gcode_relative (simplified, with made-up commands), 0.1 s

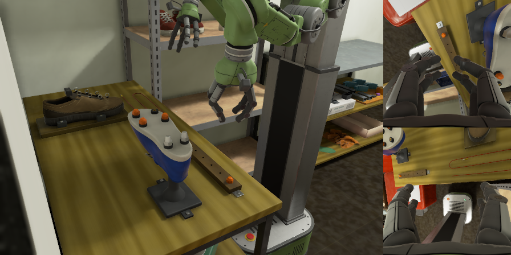R 344 -163 268, 37 32 -87, 0 -94 -34, 126, tips 18 -74 147, 18 74 147, -18 74 147, -18 -74 147. L 455 313 213, -5 -16 -99, 92 -38 2, 24, tips 19 20 147, 18 -20 146, -18 -20 146, -18 20 146. Base. Camera 872 879 538, -43 -77 -47, -88 47 2

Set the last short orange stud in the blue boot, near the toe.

T2 G91 G1 X-1.3 Y1.8 Z-23.2 A0.1 B0.0 C4.7 S24.7
